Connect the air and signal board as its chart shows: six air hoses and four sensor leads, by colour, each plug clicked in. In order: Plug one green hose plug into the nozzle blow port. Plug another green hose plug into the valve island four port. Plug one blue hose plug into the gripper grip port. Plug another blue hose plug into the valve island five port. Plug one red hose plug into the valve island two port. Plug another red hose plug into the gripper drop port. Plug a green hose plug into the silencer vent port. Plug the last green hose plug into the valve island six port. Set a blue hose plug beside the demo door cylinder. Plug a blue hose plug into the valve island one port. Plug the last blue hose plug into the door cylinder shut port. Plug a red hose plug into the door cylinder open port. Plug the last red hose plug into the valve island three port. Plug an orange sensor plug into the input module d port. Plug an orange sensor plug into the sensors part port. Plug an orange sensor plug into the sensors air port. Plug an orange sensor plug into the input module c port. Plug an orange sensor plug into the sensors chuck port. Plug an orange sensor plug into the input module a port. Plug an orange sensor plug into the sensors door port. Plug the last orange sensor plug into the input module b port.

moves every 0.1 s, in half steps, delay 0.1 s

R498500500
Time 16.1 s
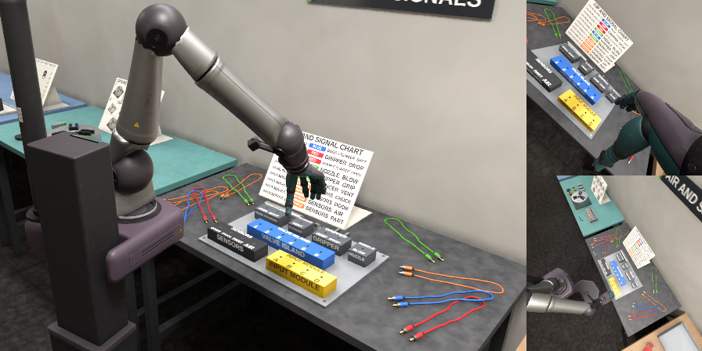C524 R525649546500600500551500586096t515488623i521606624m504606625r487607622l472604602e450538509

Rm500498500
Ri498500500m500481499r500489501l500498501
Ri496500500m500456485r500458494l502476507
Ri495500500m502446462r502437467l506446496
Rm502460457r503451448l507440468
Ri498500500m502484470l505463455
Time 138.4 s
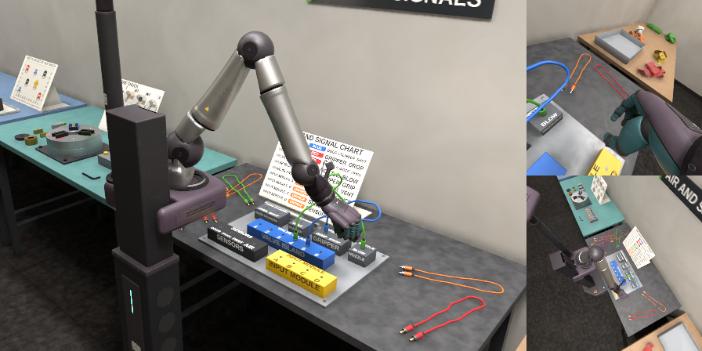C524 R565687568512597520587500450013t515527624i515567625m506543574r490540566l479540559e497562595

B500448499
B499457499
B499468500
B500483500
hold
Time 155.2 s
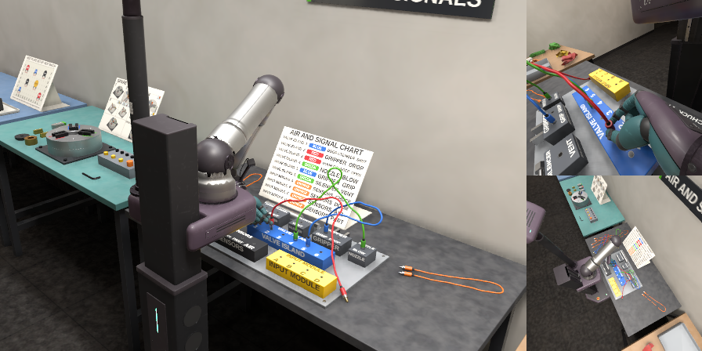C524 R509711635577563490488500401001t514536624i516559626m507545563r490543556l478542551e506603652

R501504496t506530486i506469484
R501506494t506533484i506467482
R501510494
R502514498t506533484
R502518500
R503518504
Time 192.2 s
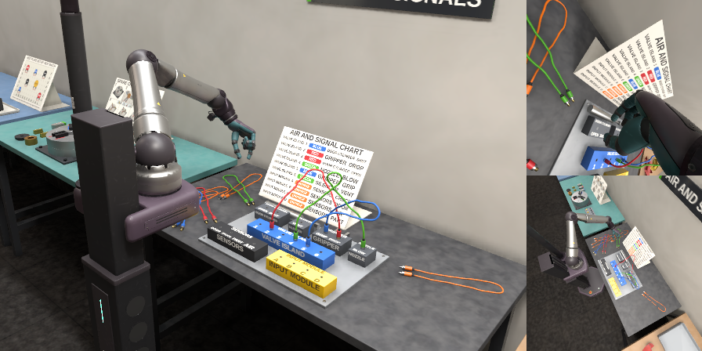C524 R485681705510582444587520546013t515527624i515567625m506543573r490540566l478539560e405587660

R482624525492508459500
R486628514491506469500
R493622505495502479500
R498606498496502488500
R500590498
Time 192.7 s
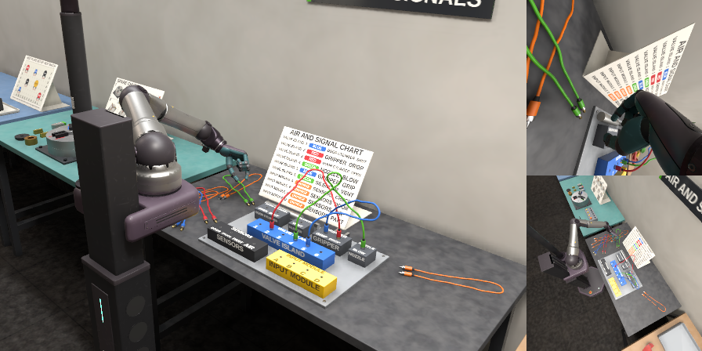C524 R483706709527574438591501540013t515527624i515567625m506543573r490540566l478539560e395618670

R500568498
R500548498
R499526496
hold
hold
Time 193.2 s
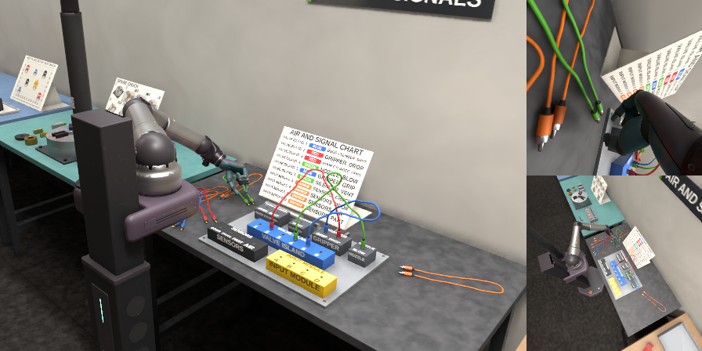C524 R482718709527573437592500540013t515527624i515567625m506543573r490540566l478539560e396629672

hold
hold
R504508501496500499500
R507518505491500495500
R507530507487500494500
R507532507485500492500
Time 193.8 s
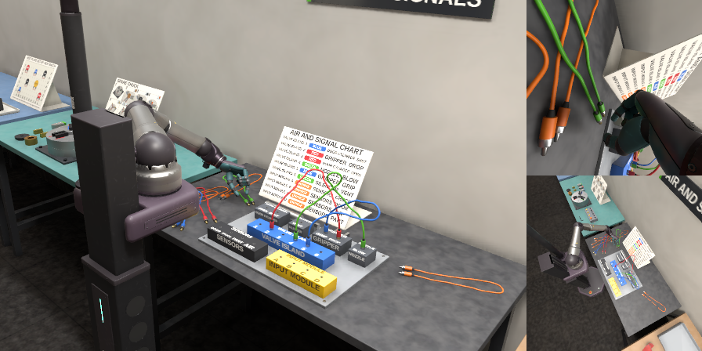C524 R483720709528571435592500540013t515527624i515567625m506543573r490540566l478539560e397631672

R505530503487500494500
R502526500
R500518498
R499512496
R501508492
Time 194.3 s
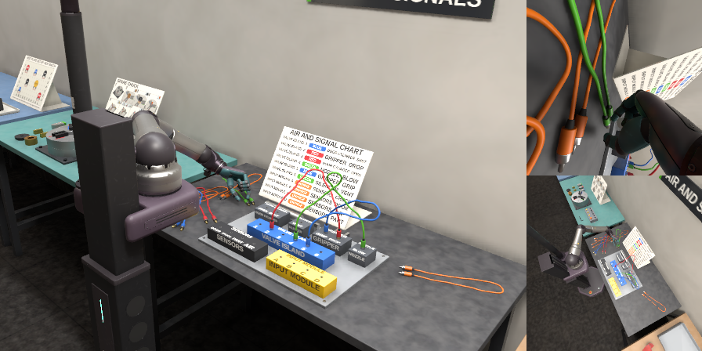C524 R484726710531565430592500540013t515527624i515567625m506543573r490540566l478539560e401640673

R504506483
R505506477
R502504475
R499506482
R495506493
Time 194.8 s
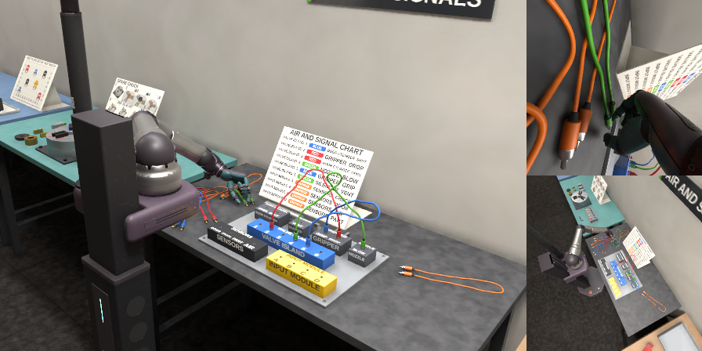C524 R484728707531565430592500540013t515527624i515567625m506543573r490540566l478539560e400640673

R492506503
R489506510
R491506509
R495504507
R500502502
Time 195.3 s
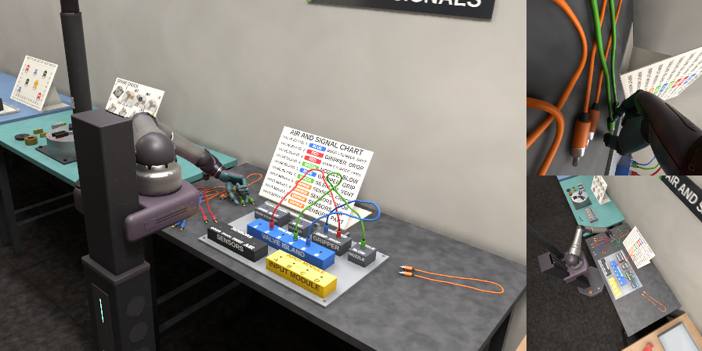C524 R483729708531565430592500540013t515527624i515567625m506543573r490540566l478539560e400642673

hold
hold
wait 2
Rt501501500
R500498498500502500500
R504500499500512500500
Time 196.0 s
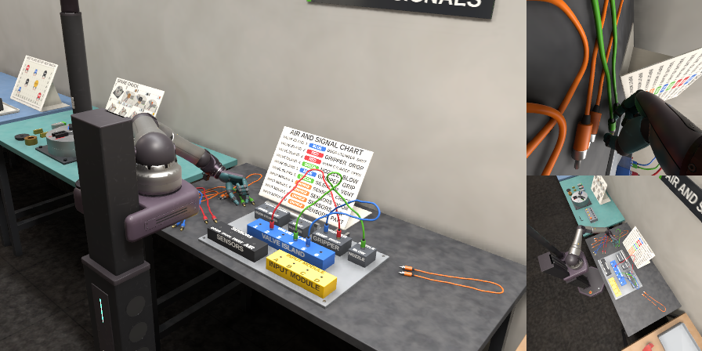C524 R483730709530565430592500540013t515527624i515567625m506543573r490540566l478539560e400642673

R508500501498520500500
R512500502498524500500
R512500502498524498500
Rt501500500
hold
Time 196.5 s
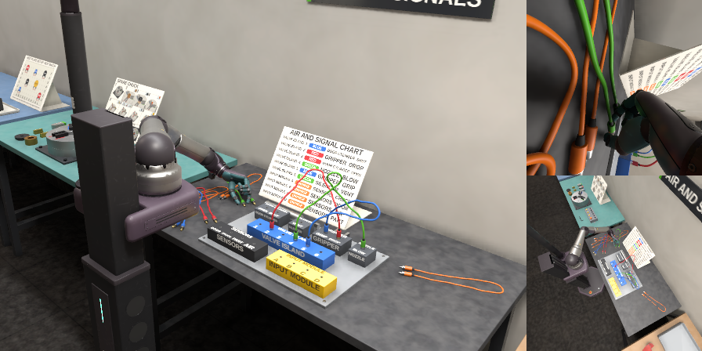C524 R484730709521564426596500527012t514527624i515566625m506543573r490540566l478539560e408645674

hold
hold
hold
Rt501505500i501495500
hold
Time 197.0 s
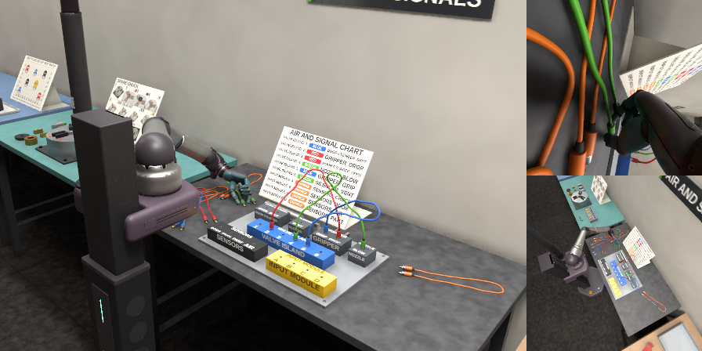C524 R484730709520564425597500525012t514527624i515566625m506543573r490540566l478539560e410646675

Ri501494500
Rt500504500i500494500
Rt500504500i500493500
Rt500504500i501493499m500500501
Rt500502499i501494498
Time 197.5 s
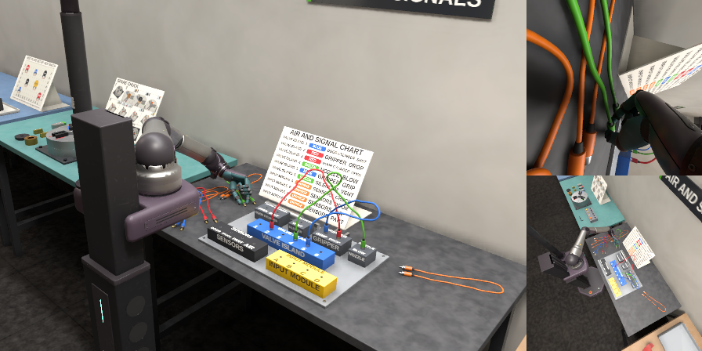C524 R484730709520564425597499525004t515533625i515561627m506543574r490540566l478539560e410646675

Rt501509497i502488496m500500498r500501498l501501498
Rt502516495i503483494m500500497r500500497
Rt502517494i503482493m500500497r500500497l501500497
Rt502518494i503482493m500500497r500500497l501500497
Rt502517494m500500497r500500497
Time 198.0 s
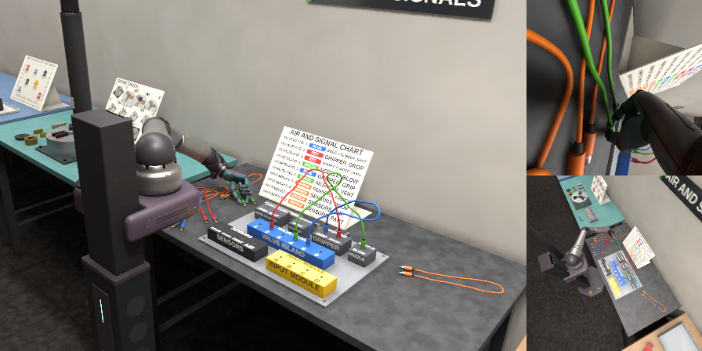C524 R484730709520564425597499525002t515534624i516559626m506544571r490540563l479539557e410646675

Rm500500497r500500497l500500498
Rm500500497r500500497l500500498
hold
Rm500500497r500501497l500501498
Rt502520492i504478491m500500497l500501498
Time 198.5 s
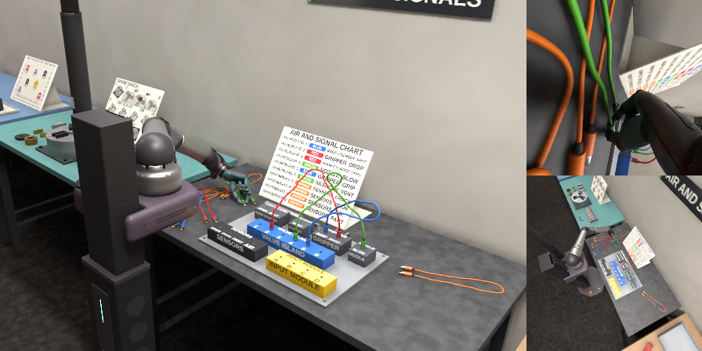C524 R484730709520564425597499525002t515535624i516559626m506544567r490540559l479540554e410646675

R499498496t503530486i506469484m500500497
R499494496t504532485i507467483m500501498r500501499l500501499
R499478496500500502500i506467482m500501498
R499454496502500502500t504528488i506469485r500501499l500501499
R502420498509500503500t503521492i504477490m500500498r500501499e467438499
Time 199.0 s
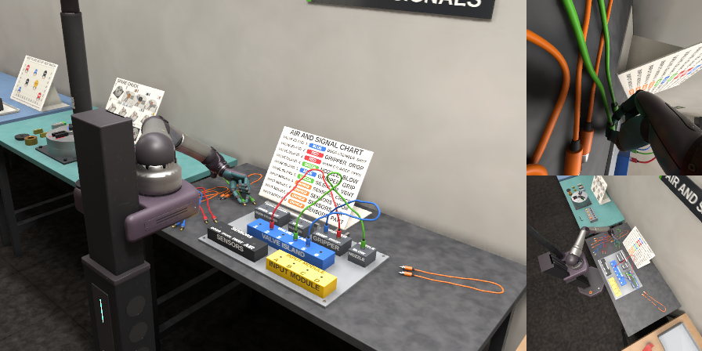C524 R484728709519564425597500525001t515535624i516558626m506545563r490542557l478541551e410645675

R501392496515500504500t502514495i502484494
R501372496521500505500i502484494r499502499
R501360494525500506500t502515495
R501356494528500508500t503519493i504481492m500500501r500501500
R501356492528500508500t503522492i504477491
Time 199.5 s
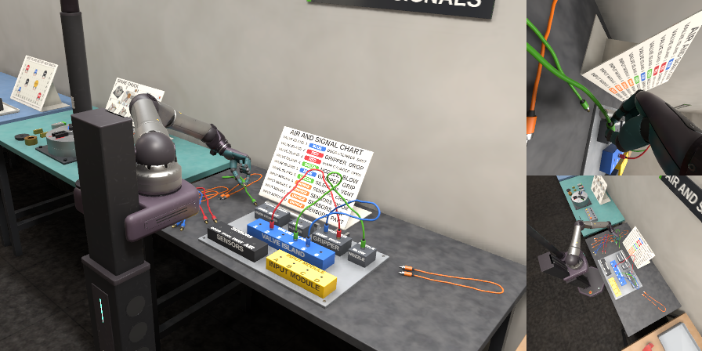C524 R485705709517573434597500525002t515534624i516558626m506545562r490543555l478542551e401626673

R501356492526500508500t503525490i504474489
R501356492525500506500t504528488i503472486
R501356492525500506500t503521492i501478490
R502356490527498506500t504515495i502484494m500500499
R502358486528498508500e494396436
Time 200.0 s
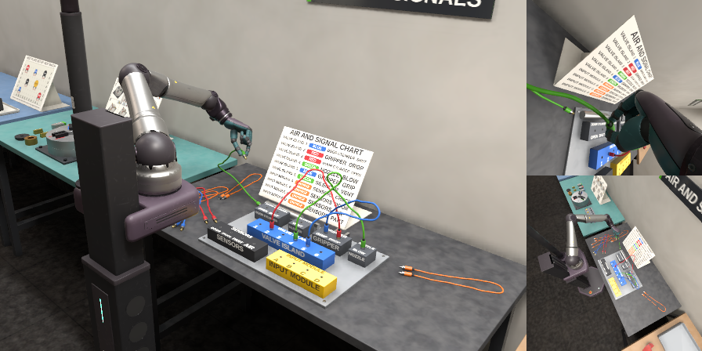C524 R485675709513586450597500525001t514535624i522557626m506545563r490544556l478542551e397598664

R503358481526496508500t505515495
R505358479523496507500m500500501
R507358477517494505500
R507360477511494504500
R507360477506494501500
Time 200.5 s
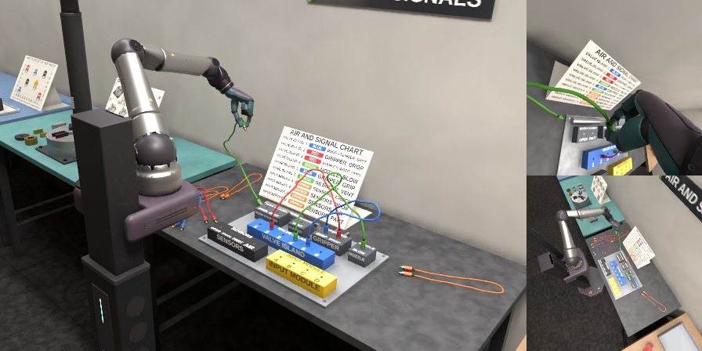C524 R485645706510593466596500529002t516534624i517558626m506545563r490544556l478542551e397577650

R505360477502494500500
R505360477500492500500t502518494i502483493
R507360477500492500500t502516495i502484494
R507360477500492500500t502519493i502481492e520464457
R505360477500492500500t503522491i504478490e521470462
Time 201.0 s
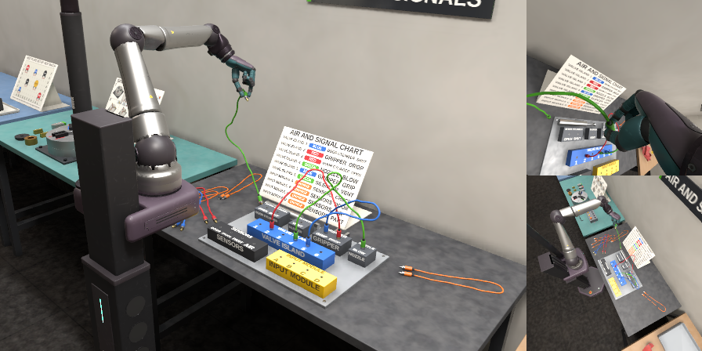C524 R486616702512594468594500534002t517534624i516558626m506545563r490544556l478542551e401564637

R505362477500492500500t503525489i505475488e523474468
R505370479500490500500t503528488i506472487e527478476
R505382481500490500500t502531486i506469484
R500408486500490500500t502528488i506472487
R495434491500490500500t501526489i505473488
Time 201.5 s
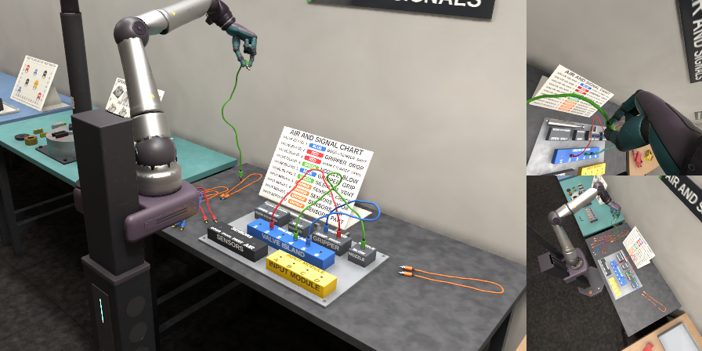C524 R487589699514594469592500540002t517535624i516558626m506545563r490544556l478542551e406559630

R489462492500490500500t500518493i503481492m500500499r499500499
R484482490500490500500t500515495i503484494
R480494489500490502500
R476498489500490502500
R476498489500490500500
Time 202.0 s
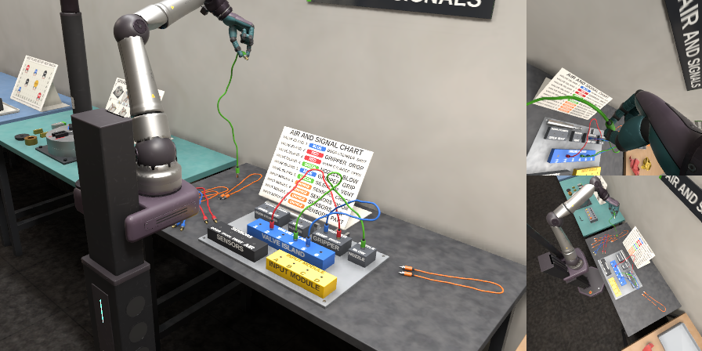C524 R484582698516594470588500547002t517534624i516558626m506545562r489543555l478542551e407556626

R474498490500488500500
R474498488500488500500
R474500488500490500500
R474506490500490500500
R474512490500490500500
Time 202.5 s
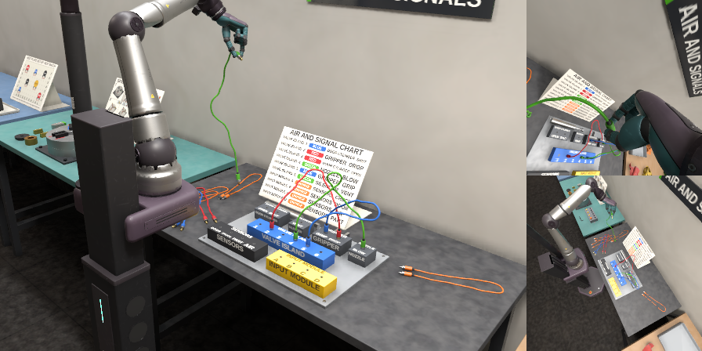C524 R479582696518594471584500554002t517534624i516558626m506545562r489543555l478542551e405554619

R474522490500490502500
R474530488502490500500
R476536489502488500500
R480538491500488500500
R487540494500490500500
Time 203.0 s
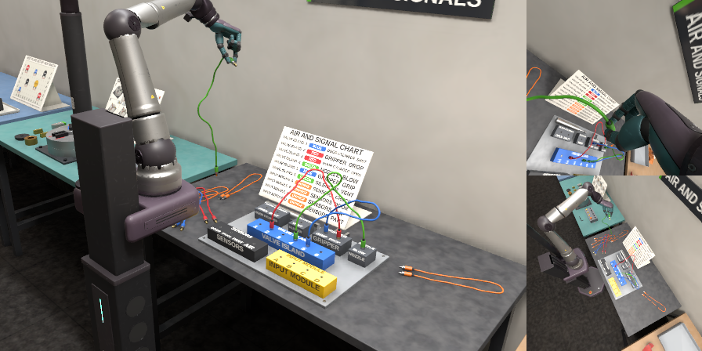C524 R474588695521594473580500560002t516534624i516558626m506545562r489543555l478542551e405551611

R493540495500490500500
R497540496500490500500
R499540496500490502500
R499540496500490502500
R499540496502492500500e498500490
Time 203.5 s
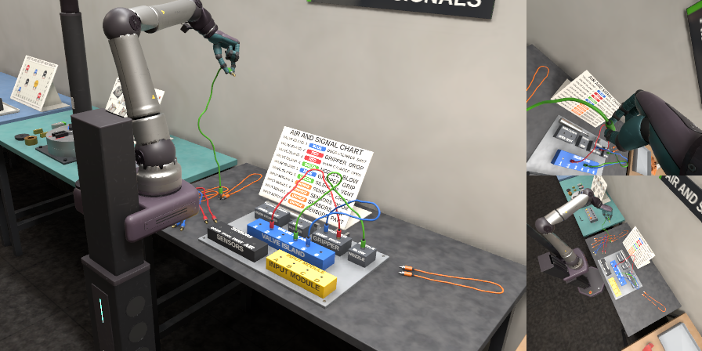C524 R473597695522594474575500566002t516534624i516558626m506545562r489543555l478542551e406550607

R499540496502492500500
R499538496
R499536496500496500500
R501536496
R502532498500498500500
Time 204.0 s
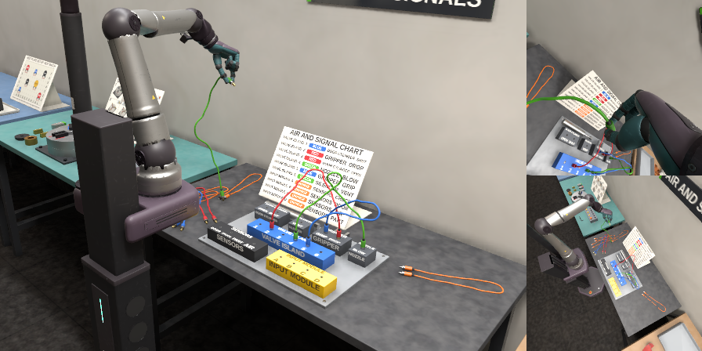C524 R472605694524594475572500569002t516534624i516558626m506545562r489543555l478542551e406550605

R502526498
R501516496
hold
hold
Rt499516495m500500501r500500501
